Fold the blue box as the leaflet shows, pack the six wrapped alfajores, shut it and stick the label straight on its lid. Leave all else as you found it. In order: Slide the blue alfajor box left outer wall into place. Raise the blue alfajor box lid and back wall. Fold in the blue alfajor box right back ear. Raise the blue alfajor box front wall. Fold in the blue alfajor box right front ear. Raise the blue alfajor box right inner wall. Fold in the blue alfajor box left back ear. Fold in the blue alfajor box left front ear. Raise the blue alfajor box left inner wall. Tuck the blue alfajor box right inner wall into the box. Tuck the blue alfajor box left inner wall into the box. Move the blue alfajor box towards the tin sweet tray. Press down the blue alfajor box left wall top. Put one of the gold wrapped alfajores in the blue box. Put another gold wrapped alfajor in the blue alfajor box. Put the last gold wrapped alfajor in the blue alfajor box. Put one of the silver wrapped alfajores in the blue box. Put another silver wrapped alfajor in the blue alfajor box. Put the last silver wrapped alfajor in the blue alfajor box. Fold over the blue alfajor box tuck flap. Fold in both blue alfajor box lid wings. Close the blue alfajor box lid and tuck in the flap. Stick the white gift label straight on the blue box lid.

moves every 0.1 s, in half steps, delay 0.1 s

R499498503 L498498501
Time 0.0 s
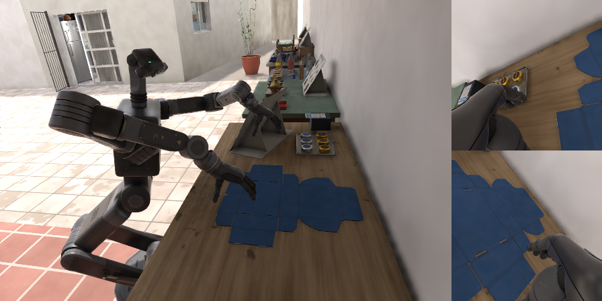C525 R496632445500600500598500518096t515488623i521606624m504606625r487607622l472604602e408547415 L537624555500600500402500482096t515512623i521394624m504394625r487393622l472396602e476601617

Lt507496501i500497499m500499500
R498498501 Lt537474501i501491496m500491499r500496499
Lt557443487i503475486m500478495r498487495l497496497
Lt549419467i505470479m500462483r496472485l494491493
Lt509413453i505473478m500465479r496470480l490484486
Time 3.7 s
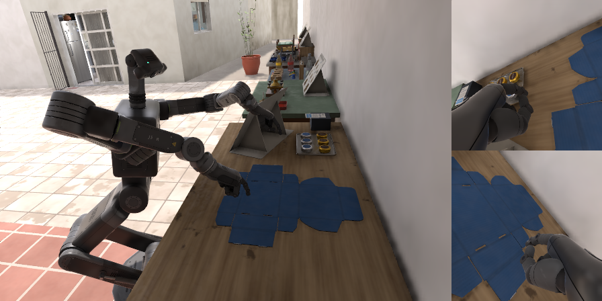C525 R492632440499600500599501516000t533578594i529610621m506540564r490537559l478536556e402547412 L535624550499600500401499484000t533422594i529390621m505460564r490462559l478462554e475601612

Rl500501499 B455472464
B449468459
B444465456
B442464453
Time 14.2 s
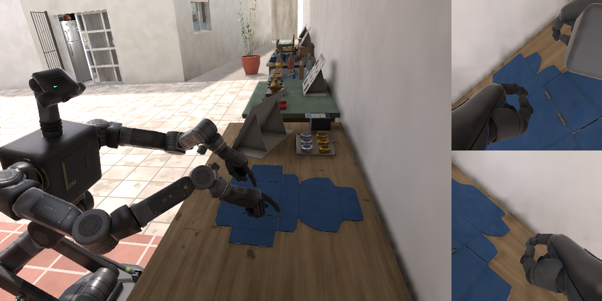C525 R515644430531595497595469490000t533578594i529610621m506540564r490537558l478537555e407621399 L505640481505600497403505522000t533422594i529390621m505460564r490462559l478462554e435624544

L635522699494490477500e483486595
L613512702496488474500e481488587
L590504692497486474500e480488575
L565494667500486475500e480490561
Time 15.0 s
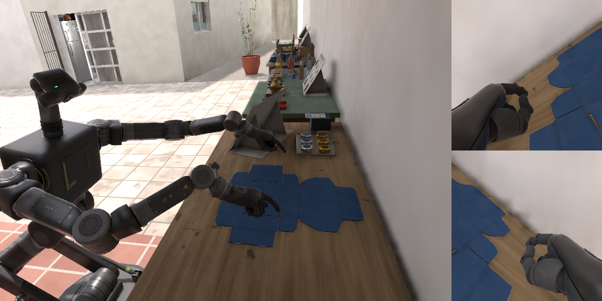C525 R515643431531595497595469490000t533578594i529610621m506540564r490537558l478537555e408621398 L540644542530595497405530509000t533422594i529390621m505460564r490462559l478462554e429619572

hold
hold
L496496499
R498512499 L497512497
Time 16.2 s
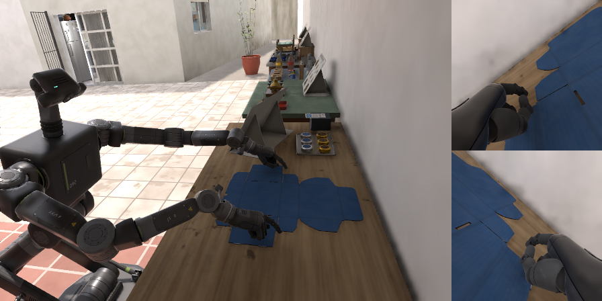C525 R516665430529596497595471491000t533578594i529610621m506540564r490537558l478537555e406630401 L541665541530595496405530510000t533422594i529390621m505460564r490462559l478462554e428627570

R492526500 L491524498
R492516500 L492516500
L494504501
hold
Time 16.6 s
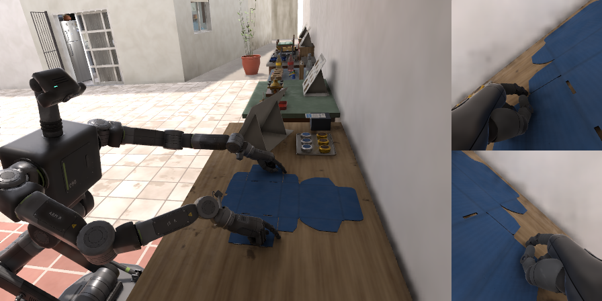C525 R515670430529596497595470491000t533578594i529610621m506540564r490537558l478537555e405632401 L540670541530595496405530510000t533422594i529390621m505460564r490462559l478462554e427630569

R498500499
L498498499i500501500
hold
R494500500 L492498494
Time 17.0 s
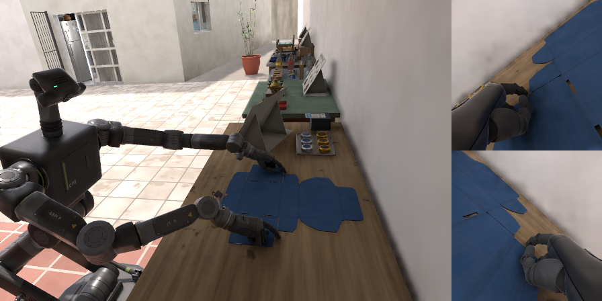C525 R515670430530595497595470491000t533578594i529610621m506540564r490537558l478537555e405632401 L540670541530595496405530510000t533422594i529390621m505460564r490462559l478462554e427630569

R488500501 L485498489
R472500497500500502500i500499501 L471500483500502502500
R456498489 L457498476500504502500i500502501
R431498472501500504500 L439496470500508502500e475508541
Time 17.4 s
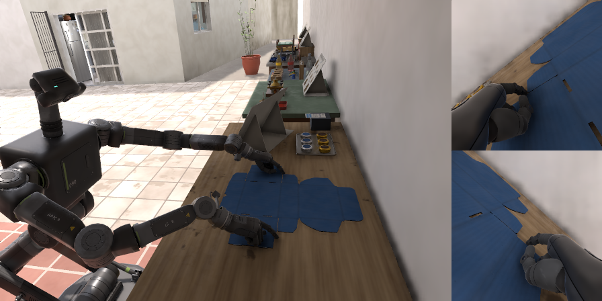C525 R512670430529596497595471491000t533578594i529612620m506540564r490537558l478537555e404633399 L537670539529596496405530510000t533422594i529388620m505460564r490462559l478462554e426631571

R410498461501500504500i500497501 L425496465501512504500e471506549
R400496455501500504500 L416496463501516506500i500503501e467504550
R396498456501500506500i500496501 L412498463501516506500i500503501e468506545
R398498458500500506500 L414496462501516504500e469502541
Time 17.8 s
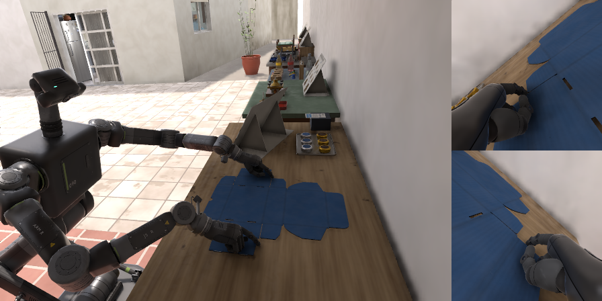C525 R495670423528596498596472491000t533578594i529611621m506540564r490537558l478537555e393637385 L522670532527596495406528518000t533422594i528389621m505460564r490462559l478462554e420633581

R398498458500500506500i499497501 L414498464501516504500
R398498458 L413498464501516506500
R399498460501500506500e426488436 L413496464501516506500i501503501
R399498460501500506500 L413496464501514506500
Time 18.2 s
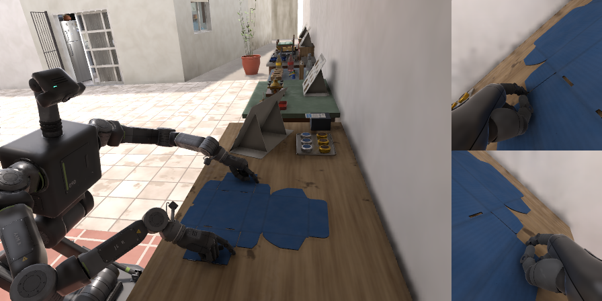C525 R476669415526597497596474491000t533578594i529610621m506540564r490537558l478537555e379638371 L506669526525597493407526527000t533422594i528389621m505460564r490462559l478462554e414633589

R399498460501500506500 L413498466501516506500
R397498460500500506500i500498501 L413498466501516506500i501503501
R397498462500500506500 L411498467501516506500
R404498463500500506500 L415496468501514504500
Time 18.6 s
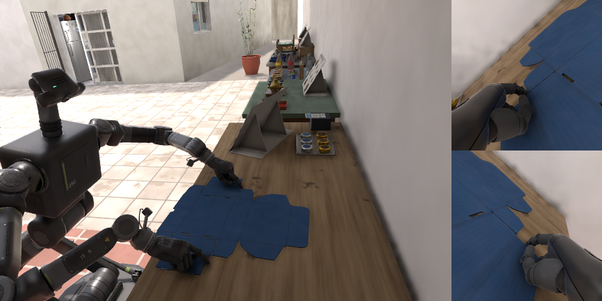C525 R456669408523597498597477491000t533578594i529610621m506540564r490537558l478537555e363635360 L489669519521597491410523537000t533422594i529390621m505460564r490462559l478462554e409633594

R411498467501500506500 L420498471501514504500
R422498470 L430498475501512504500
R431498474501500504500 L436498477501512504500i500503501
R443498477i500496502 L446498481501510504500e496492507
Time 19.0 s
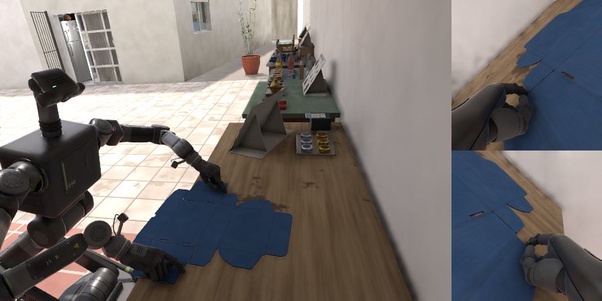C525 R439669401521598498597479491000t533578594i529610621m506540564r490537558l478537555e347628353 L474669513519598490413522544000t533422594i529390621m505460564r490462559l478462554e405632598

R450498482501500504500 L455498485503508503500
R468500488 L471498491
Ri499496501
L498500499
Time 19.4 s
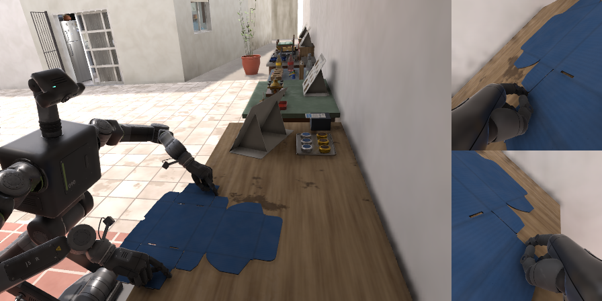C525 R431668398520598499598480491000t533578594i529610622m506540564r490537558l478537555e338622350 L466668511517598490415520548000t533422594i529391621m505460564r490462559l478462554e404631599

hold
hold
R502500500 L502500500
R506500499 L506500500i501502501 B497500500
R514500498 L514500498 B493500499
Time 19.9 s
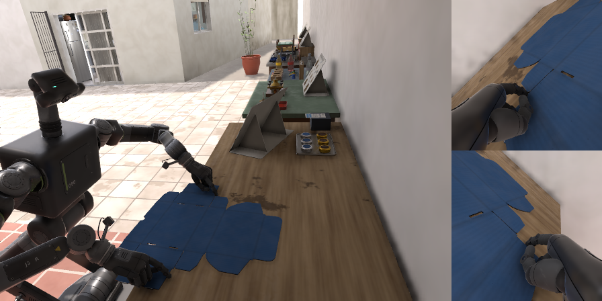C525 R431668398520598499598480491000t533578594i529610621m506540564r490537558l478537555e337621350 L466668511517598490415520548000t533422594i529391621m505460564r490462559l478462554e404632599

R520500497i499497501 L518500497 B490500499
R524500496e524508504 L522500496 B488500499
R530500496498498500500i499497501e526506504 L526500495 B487500499
R530500496 L528500497i500502501 B486500499
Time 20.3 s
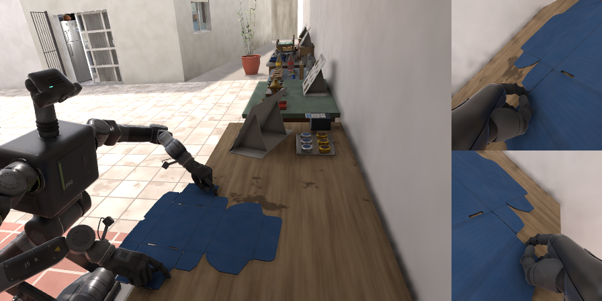C525 R431668398520598499598480490000t533578594i529610621m506540564r490537558l478537555e336623351 L466668511517598490415520548000t533422594i529390622m505460564r490462559l478462554e402632598

R528500497 L526500495 B487500499
R522500496501500502500i499497501 L522500496i500502501 B489500499
R518500497 L516500498 B492500499
L510500497i500501500
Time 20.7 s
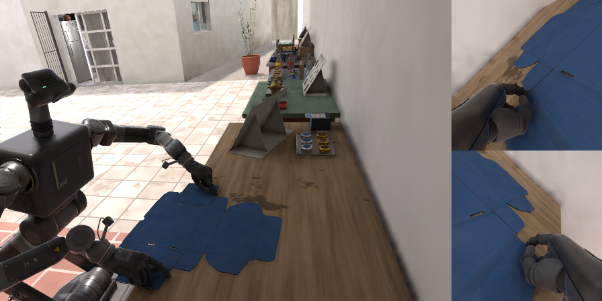C525 R431668398519598498598480491000t533578594i528610621m506540564r490537558l478537555e335624353 L466668511517598490415520549000t533422594i529390622m505460564r490462559l478462554e399633597

L504500499
R502500499
Li501501500
Ri500497501
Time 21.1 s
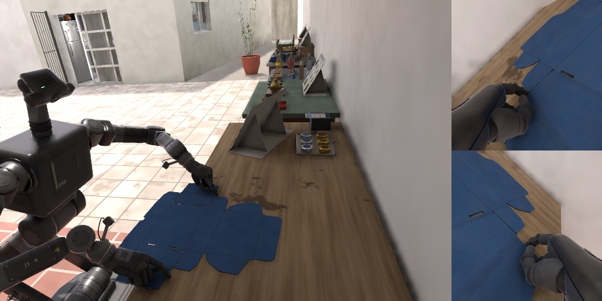C525 R431668398519598498598481491000t533578594i528609621m506540564r490537558l478537555e335625353 L467668510517598490415520549000t533422594i528391621m505460564r490462559l478462554e399633596

hold
Ri500498501
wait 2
R503486489500500500500i500499501 L501476498500500500500
R508474477 L501458496
R511466472500498500500 L492456492500504500500
R510468477500492500500i500501499 L474476488500508500500i500499500
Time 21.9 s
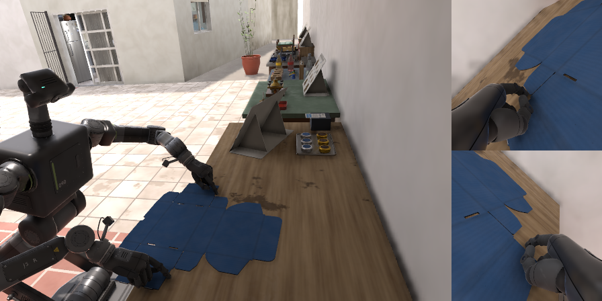C525 R432666396519598498598480491000t533578594i529608623m506540564r490537558l478537555e334624353 L467665510517598490415520549000t533422594i529391621m505460564r490462559l478462554e400632596

R508468477500480500500i500502499 L448490485500516500500
R509470473500470500500 L428494479500524500500
R511474470499462498500 L418496478500530500500
R513480472499460498500 L415498475500532500500
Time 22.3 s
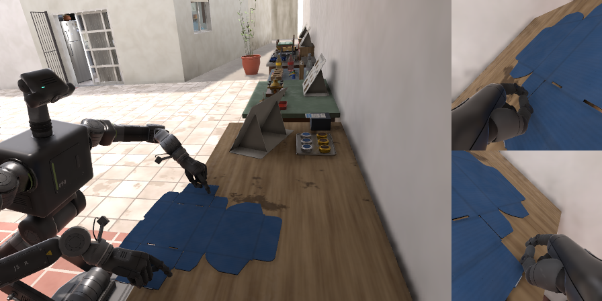C525 R435661391519598501598481502000t533578594i529610622m506540564r490537558l478537555e332619351 L459662507516598489420520557000t533422594i529390621m505460564r490462559l478462554e399630598

R518484473499460498500 L410500472500532500500
R522488474501460498500 L405498467498536501500
R533492475502460493500 L404498465498538501500
R541496477503460489500 L408498464498538501500
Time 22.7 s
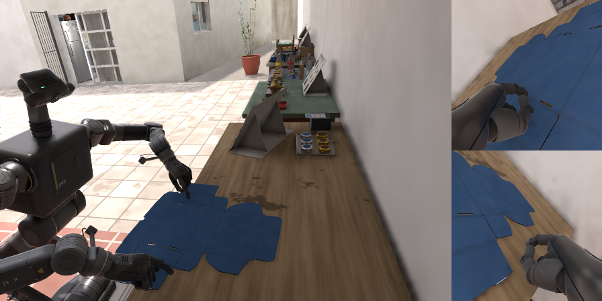C525 R438658386519598506594480528000t533578594i529610622m506540564r490537558l478537555e332617351 L441662501514598485434520573000t533422594i529390621m505460564r490462559l478462554e395629601

R552500478506462484500 L422498464500534500500e505498497
R561506480510464483500 L438500467500530500500e512500491
R565508481511466480500 L456508468500524500500
R564512485513468478500 L466520472499522502500
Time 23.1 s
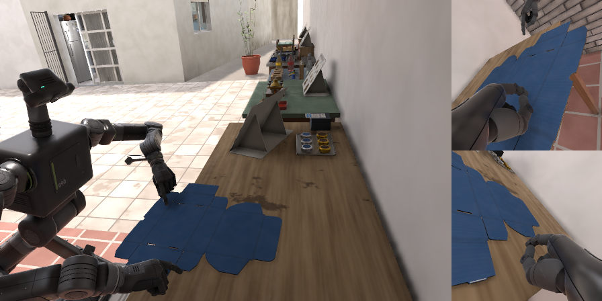C525 R448658381525596516582471549000t533578594i529610622m506540564r490537558l478537555e341622354 L426662494511598482453521586000t533422594i529390621m505460564r490462559l478462554e396629601

R558512491517472477500 L477528477498518501500
R549516499519476477500 L486532485500514500500
R537520509521482476500 L494534493500510500500
R529528517521488476500 L497530497500508500500
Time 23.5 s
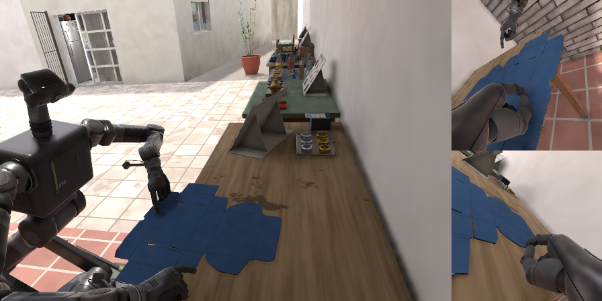C525 R460661380534589532565454560000t533578594i529610622m506540564r490537558l478537555e355632361 L421667489508598481464521591000t533422594i529390621m505460564r490462559l478462554e397633598

R522532521518492481500 L500528500
R522530527513492486500 L498524501500502500500
R521526534506492492500 Li500501500
R521522542501492496500e534506526
